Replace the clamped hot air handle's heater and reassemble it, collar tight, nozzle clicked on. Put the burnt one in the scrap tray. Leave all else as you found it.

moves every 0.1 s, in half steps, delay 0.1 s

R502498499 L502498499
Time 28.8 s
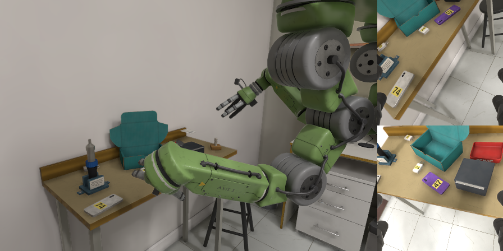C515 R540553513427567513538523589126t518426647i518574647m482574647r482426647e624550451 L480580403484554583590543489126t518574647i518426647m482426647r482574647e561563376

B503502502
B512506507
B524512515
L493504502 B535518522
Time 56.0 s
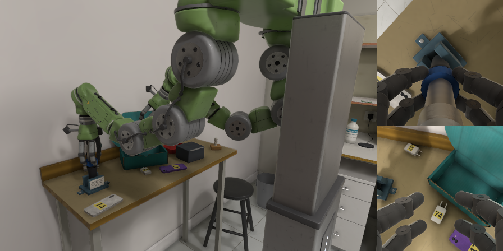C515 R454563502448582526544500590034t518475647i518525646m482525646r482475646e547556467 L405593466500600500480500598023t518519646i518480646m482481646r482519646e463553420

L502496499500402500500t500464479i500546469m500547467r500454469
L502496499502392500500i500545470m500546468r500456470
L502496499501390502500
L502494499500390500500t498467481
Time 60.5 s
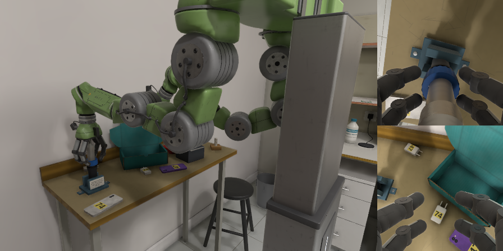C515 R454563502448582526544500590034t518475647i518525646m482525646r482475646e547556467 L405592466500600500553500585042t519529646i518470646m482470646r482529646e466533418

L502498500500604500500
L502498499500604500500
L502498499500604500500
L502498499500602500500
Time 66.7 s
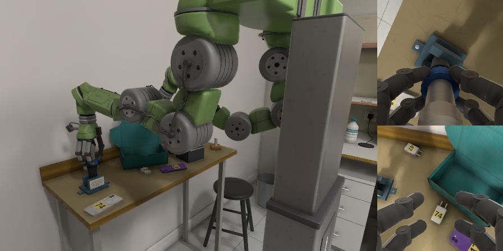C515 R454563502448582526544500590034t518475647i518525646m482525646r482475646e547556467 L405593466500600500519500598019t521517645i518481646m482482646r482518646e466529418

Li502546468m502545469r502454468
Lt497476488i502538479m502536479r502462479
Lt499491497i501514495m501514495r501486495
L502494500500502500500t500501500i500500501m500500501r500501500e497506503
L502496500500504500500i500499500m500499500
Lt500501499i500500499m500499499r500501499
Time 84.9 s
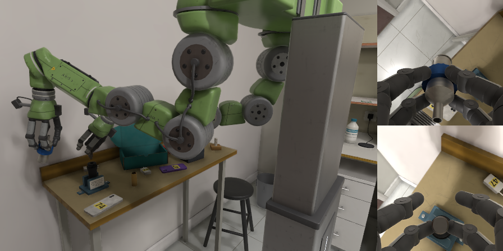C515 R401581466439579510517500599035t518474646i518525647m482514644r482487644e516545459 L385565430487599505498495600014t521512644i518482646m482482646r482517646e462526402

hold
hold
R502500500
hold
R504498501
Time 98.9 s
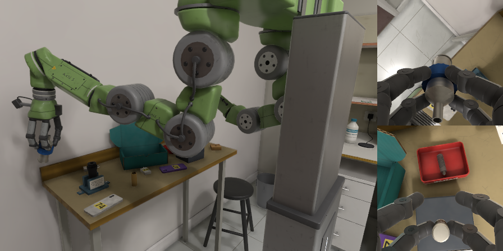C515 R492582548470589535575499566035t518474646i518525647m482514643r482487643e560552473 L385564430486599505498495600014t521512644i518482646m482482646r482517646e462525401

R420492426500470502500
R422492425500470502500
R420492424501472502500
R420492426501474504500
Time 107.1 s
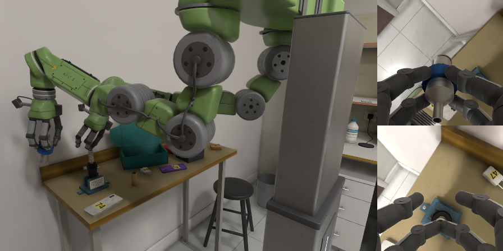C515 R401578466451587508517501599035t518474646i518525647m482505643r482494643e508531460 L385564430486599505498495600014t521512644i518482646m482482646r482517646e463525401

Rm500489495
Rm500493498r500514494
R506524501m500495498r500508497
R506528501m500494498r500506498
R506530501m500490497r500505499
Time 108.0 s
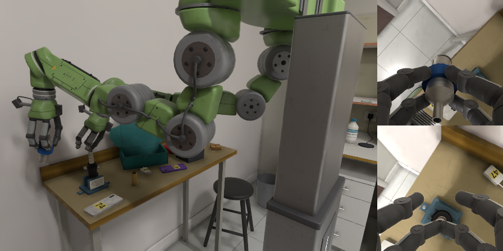C515 R401579466451587508517501599035t518474646i518525647m482504643r482494643e508532460 L385564430486599505498495600014t521512644i518482646m482482646r482517646e462525402

Rm500487495r500514495
Rm500493497r500515494
Rm500495498r500516493
R505532503m500496498
R505534503m500492497r500508497
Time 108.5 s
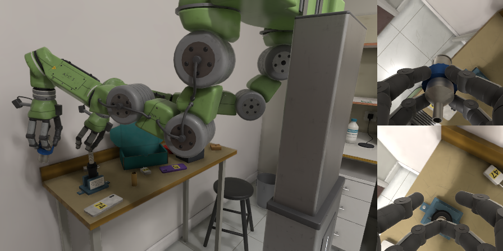C515 R401579466451587508517501599035t518474646i518525647m482506643r482495643e508532460 L385564430486599505498495600014t521512644i518482646m482482646r482517646e462526402

R506536501m500487495
R507536504m500487496r500510496
Rm500488497r500514495
Rm500489498r500514495
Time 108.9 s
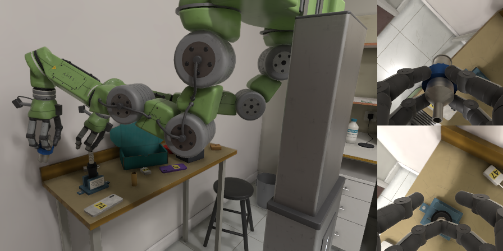C515 R401579467451587508517501599035t518474646i518525647m482506642r482495643e508532460 L385564430486599505498495600014t521512644i518482646m482482646r482517646e462525402

R506538501m500489498r500514495
R506538501m500488498
R506532501
R506506501
R504480499m500495497r500505498
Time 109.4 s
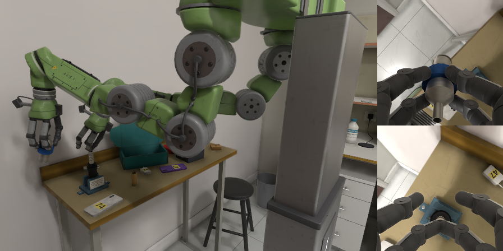C515 R401579467451587508517501599035t518474646i518525647m482504644r482494644e508532460 L385564430486599505498495600014t521512644i518482646m482482646r482517646e462525402

R502476499
Rm500495496
Rm500495497
Rm500495498
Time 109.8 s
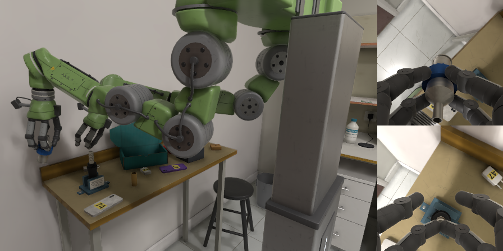C515 R401576467452588508517500599035t518474646i518525647m482506644r482494644e508530460 L384565430487599505498495600014t521512644i518482646m482482646r482517646e463525401

hold
hold
hold
R502500500
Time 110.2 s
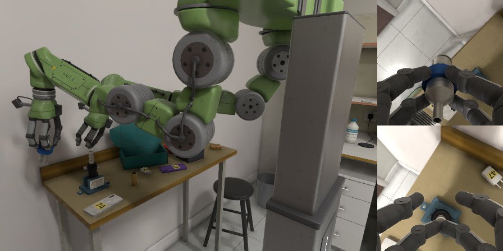C515 R401576467452587508517500599035t518474646i518525647m482506644r482494644e509530460 L385564430486599505498495600014t521512644i518482646m482482646r482517646e463525401

hold
hold
R504490501t500502500i500498499m500515502r500485502
R508482502t500500501i500500499m500519502r500481502
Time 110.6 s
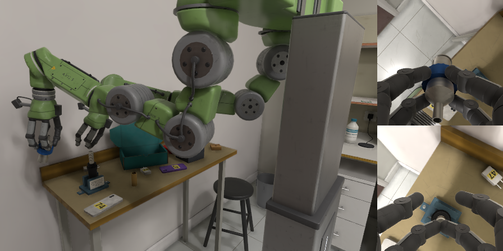C515 R401576467452587508517500599035t518474646i518525647m482506644r482493644e509530460 L385564430486599505498495600014t521512644i518482646m482482646r482517646e463525401

R528472505i500501500r500483502
R553472509501502502500t500499500m500509501
R581494514501504502500
R598520519501504502500
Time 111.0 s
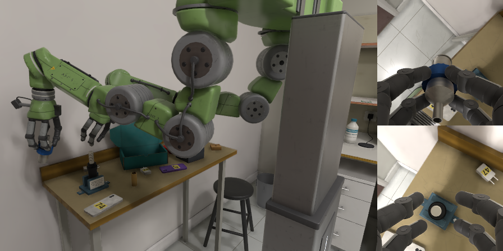C515 R408571468451587509518500598035t518474647i518526647m482524646r482476646e513532460 L384565430487599505498495600014t521512644i518482646m482482646r482517646e463525401

R605534518501504502500
R605540518501504504500e596560504 Le496498501
R598550519501506502500e595558501 Le498496501
R586562518500506502500
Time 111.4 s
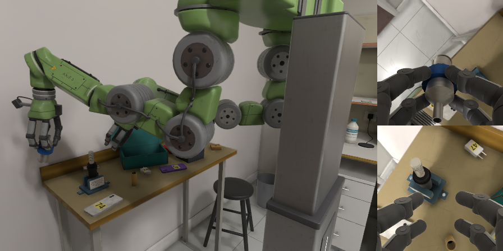C515 R432580472448585511521500598035t518474647i518526647m482525647r482475646e538547461 L385564430487599505498495600014t521512644i518482646m482482646r482517646e463525401

R563576512
R542586506
R522576503502500500500
R508556502
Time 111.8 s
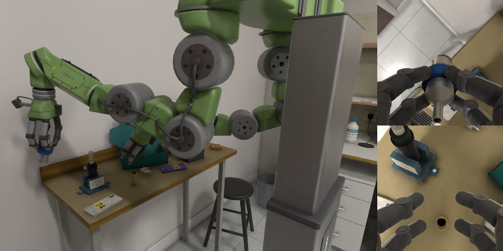C515 R441594474448585512523500597035t518474647i518526647m482525647r482475646e548553461 L385564430487599505498495600014t521512644i518482646m482482646r482517646e463525401

R502530500
hold
hold
R504498499
hold
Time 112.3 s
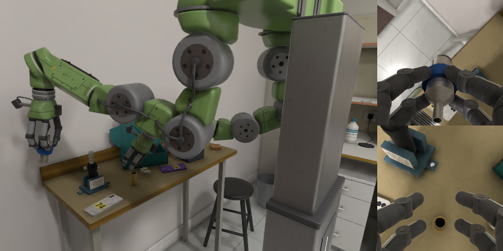C515 R441600474448584513523500597035t518474647i518526647m482525647r482475646e550556460 L385564430486599505498495600014t521512644i518482646m482482646r482517646e463525401

hold
hold
R502498499
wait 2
R504498501
hold
R504510501e498490500
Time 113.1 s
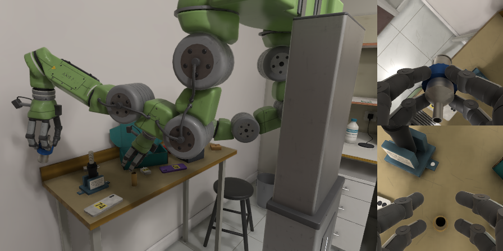C515 R441600474448584513523500597035t518474647i518526647m482525647r482475646e550556460 L385564430486599505498495600014t521512644i518482646m482482646r482517646e463525401

R502530500e500496500
R502542500
R504544499
R502530500
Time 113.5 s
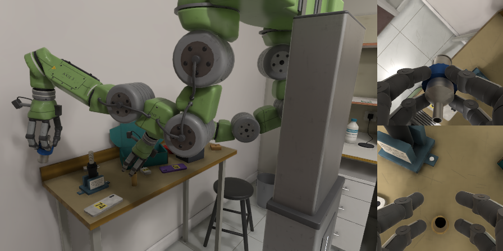C515 R441607474448585513523500597035t518474647i518526647m482525647r482475646e551556460 L385565430486599505498495600014t521512644i518482646m482482646r482517646e463525401

hold
hold
R504498499
hold
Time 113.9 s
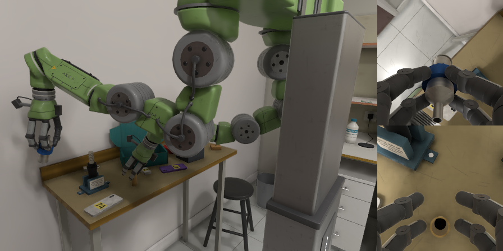C515 R441609474448584513523500597035t518474647i518526647m482525647r482475646e551557460 L385565430486599505498495600014t521512644i518482646m482482646r482517646e463525401

Rt500505500i500495500m500495500r500504500
hold
R502498499t500505500i500495500m500495500r500504500
Rt500505500i500495500m500495500r500504500
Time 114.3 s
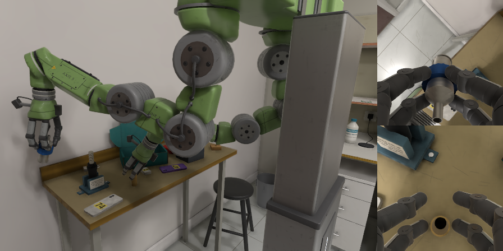C515 R441609474448584513523500597026t518479647i518521647m482520647r482479646e551557460 L385565430486599505498495600014t521512644i518482646m482482646r482517646e463525401

Ri500496500r500504500
Rt500503499i500495499m500495499r500504499
Rt500506498i500490497m500490497r500509497
Rt500500501i500499500m500499500r500502500
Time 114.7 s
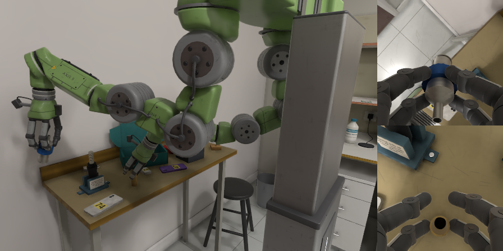C515 R441609474448584513523500597016t518484646i518516646m482517647r482481646e551557460 L385564430486599505498495600014t521512644i518482646m482482646r482517646e463525401

Rt500498501i500502501
Rr500502500
Rt500499500r500503500
Ri500501500r500503500
Ri500501500r500503500
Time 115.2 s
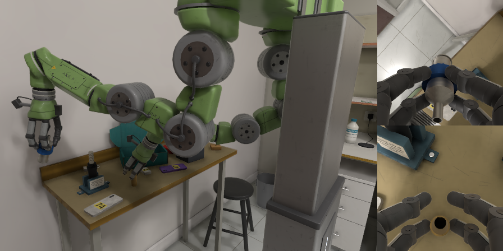C515 R441609474448584513523500597017t518483647i518516646m482518647r482481647e551557460 L385565430486599505498495600014t521512644i518482646m482482646r482517646e463525401

R504488501r500503500
R504470501
R502446500m500498499r500503499
R502420500
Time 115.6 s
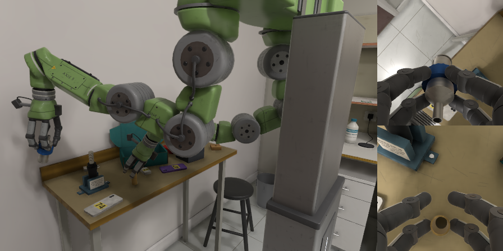C515 R441607474448584512523500597018t518483647i518517647m482518647r482482648e551556460 L385565430487599505498495600014t521512644i518482646m482482646r482517646e463525401

R502404499m500497499r500504499
R502398499r500503499
R498396500
R490396499m500496499
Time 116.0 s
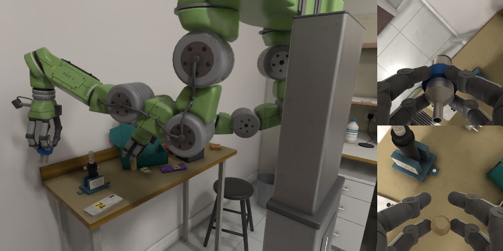C515 R441588474448584513523500597018t518483647i518517647m482518647r482483647e549550460 L385564430486599505498495600014t521512644i518482646m482482646r482517646e463525401

R472406495r500503498
R449420489500498498500
R425440485498496500500m500496499
R411462484500494500500
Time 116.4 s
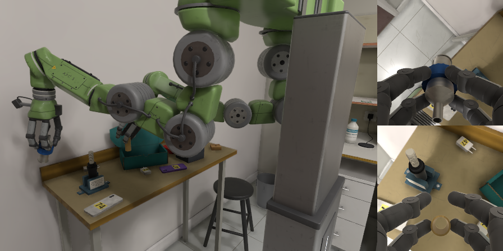C515 R434569472448585512522499597018t518483647i518517647m482518647r482483646e540541460 L385564430486599505498495600014t521512644i518482646m482482646r482517646e463525401

R405476482m500495499r500504499
R404482480500496502500
R410492481500494502500
R421508484
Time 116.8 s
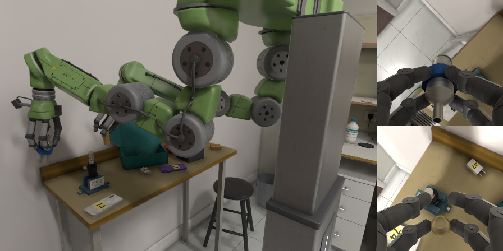C515 R414563469449585510519499598018t518483647i518517647m482518647r482482646e521531460 L385565430486599505498495600014t521512644i518482646m482482646r482517646e463525401

R447522491
R477532494499498504500m500495498
R496530499
Rr500505499
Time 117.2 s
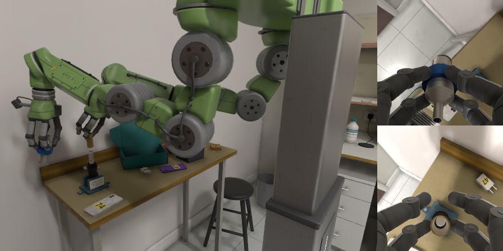C515 R401566466448585509517500599018t518483647i518517647m482517647r482482647e511527459 L384565430486599505498495600014t521512644i518482646m482482646r482517646e463525401

hold
hold
hold
R502502500
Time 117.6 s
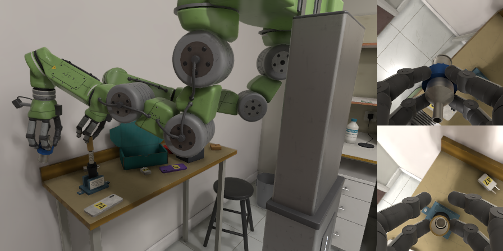C515 R402568466447585509516500599018t518483647i518517647m482517646r482482647e511529460 L385564430486599505498495600014t521512644i518482646m482482646r482517646e463525401

R504506501r500506498
R504508501
R504510501
R504520501
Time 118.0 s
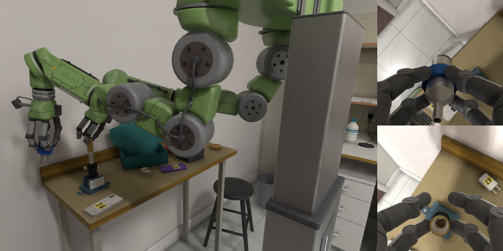C515 R401570467447585509516500599018t518483647i518517647m482517647r482482647e511529460 L385565430487599505498495600014t521512644i518482646m482482646r482517646e463525401

R504532501r500506498
R504540501
R504542501
R504536499r500507498
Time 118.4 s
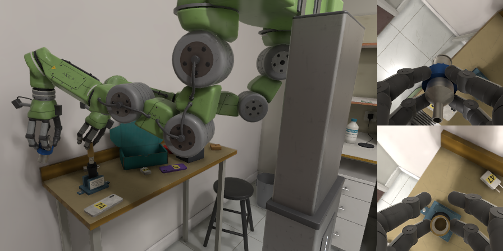C515 R401576467447585509516500599018t518483647i518517647m482517647r482482647e512532460 L385565430486599505498495600014t521512644i518482646m482482646r482517646e463525401

R504524499
R504512499
R504504501
R504500501m500494499
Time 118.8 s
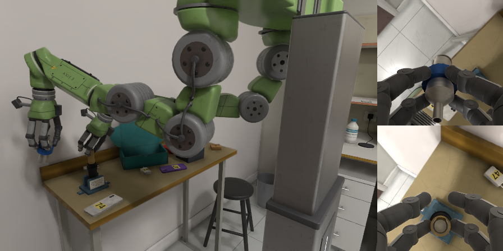C515 R401582467447585509516500599018t518483647i518517647m482518647r482483647e512534460 L385564430486599505498495600014t521512644i518482646m482482646r482517646e463525401

hold
Rt500497500i500503500m500497499r500503499
Rt500492500i500509500m500504499r500496499
Ri500508500m500505499r500495499
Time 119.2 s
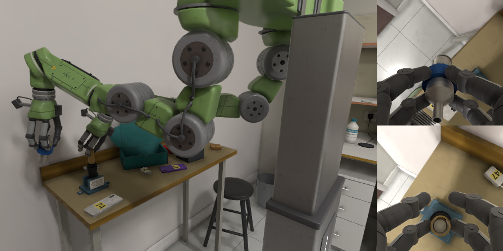C515 R402582467447585509516500599021t518481647i518518647m482518647r482483647e512534460 L385564430486599505498495600014t521512644i518482646m482482646r482517646e463525401

Rt500495500m500506499r500494499
Rm500505500r500494500
Rr500496501
Rm500502501
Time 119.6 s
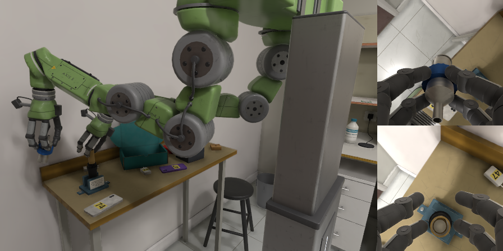C515 R402583467447585509516500599035t518475647i518525647m482524646r482476646e512535460 L385565430486599505498495600014t521512644i518482646m482482646r482517646e463525401

hold
hold
R504476501
R506454501
R520436511500502500500
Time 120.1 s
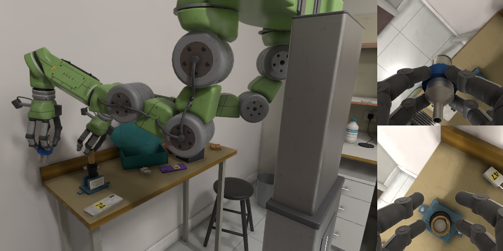C515 R402578467447584509516500599035t518474647i518525647m482526647r482475646e512533460 L385565430487599505498495600014t521512644i518482646m482482646r482517646e463525401

R537436524500506500500
R560452540500510500500
R580474551501510502500 L506496501
R589486557501512502500 L508494508498510500500
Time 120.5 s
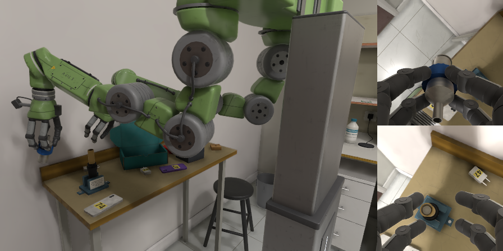C515 R410569473447584511521500598035t518474647i518525647m482526647r482475646e517532461 L385565430487599505498495600014t521512644i518482646m482482646r482517646e463524401

R590488560500512502500 L512494517494520500500
R588488559500514500500 L516494525490528499500
R588488559500514500500 L517494529488532499500
R586488559502514500500 L517492529490534499500
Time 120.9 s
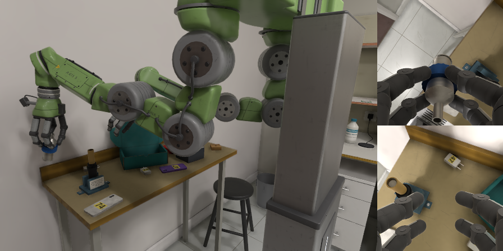C515 R431565486447583517531501595035t518474647i518525647m482526647r482475646e537538464 L387564435488599501516501599014t521512644i518482646m482482646r482517646e463524404

R588488559502516500500 L519492530490536499500
R585488556502516500500 L519492530490536499500
R579490553500514500500 L519492530488536497500
R563492543500512500500 L519492530488536497500
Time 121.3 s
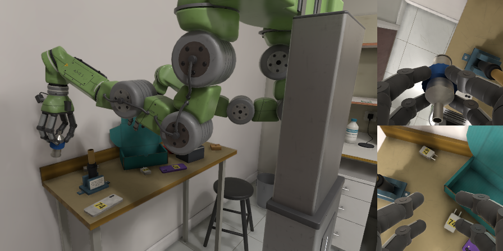C515 R446563497447582522539500592035t518474647i518525647m482526647r482475646e547540465 L390563440488599497538507592014t521512644i518482646m482482646r482517646e463523407

R546494530500510500500 L517492529491536496500
R527498517 L517494529491534496500
L517494529491534496500
L517492529489534495500
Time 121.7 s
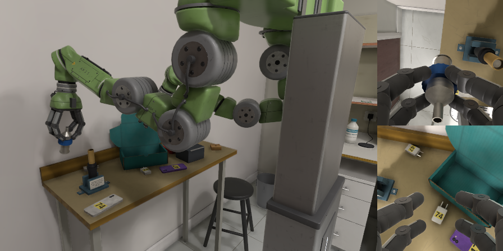C515 R454562503448582525544500590035t518474647i518525647m482526647r482475646e553543465 L394562447490599491563513576014t521512644i518482646m482482646r482517646e463521413

L519492530489536495500
L519492530491536496500
L519494530491534494500
Re498498501 L519492530489534493500e493496527
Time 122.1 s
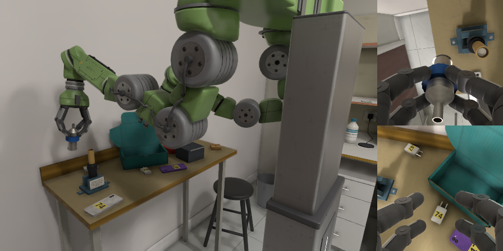C515 R454562503449582525544500590035t518474647i518525647m482526647r482475646e553543465 L398561454491599486581515556014t521512644i518482646m482482646r482517646e463519418

L517492529489534493500
L517494529492536492500
L517494529492536492500
Re478548507 L519492530492534492500
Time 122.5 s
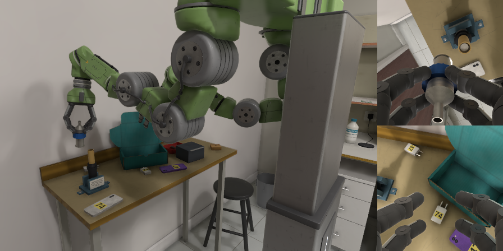C515 R454562503449582525544500590035t518474647i518525647m482526647r482475646e553543465 L400560459493598482593513535014t521512644i518482646m482482646r482517646e463518422

Re478548507 L520492528492534492500
Re478548507 L520492528492534492500
Re478548507 L516496527492532492500
Re478548507 L514506520494524492500
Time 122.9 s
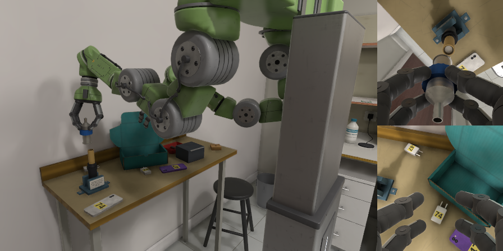C515 R454562503449582525544500590035t518474647i518525647m482526647r482475646e553543465 L404559465494597477599509510014t521512644i518482646m482482646r482517646e463516427

Re478548507 L510516511497514495500
Re478548507 L505514503499506498500
Re478548507
Re478548507
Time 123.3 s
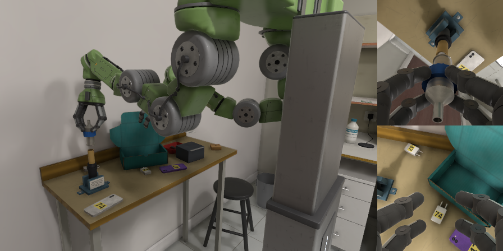C515 R454562503449582525544500590035t518474647i518525647m482526647r482475646e553543465 L405562467495597475600506500014t521512644i518482646m482482646r482517646e462517430

Re478548507
Re478548507
Re478548507
Re478548507
Re478548507
Re478548507
Re478548507
Re478548507
Re478548507
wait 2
L501504496
L499510496
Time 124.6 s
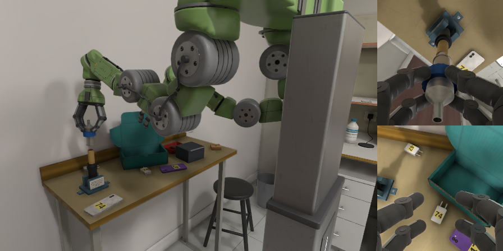C515 R454562503449582525544500590035t518474647i518525647m482526647r482475646e553543465 L405562467495597475600506501014t521512644i518482646m482482646r482517646e462517430

L499516496
L500516498
L502514499
L504510499
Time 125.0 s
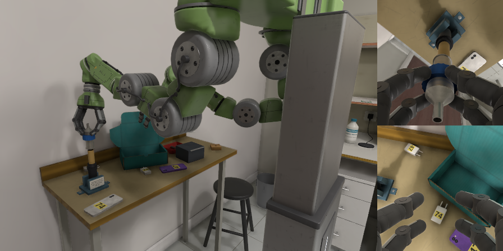C515 R454562503449582525544500590035t518474647i518525647m482526647r482475646e553543465 L404565467495597475600506501014t521512644i518482646m482482646r482517646e462519429

L502508499
L502506499
L502506499
L502506499
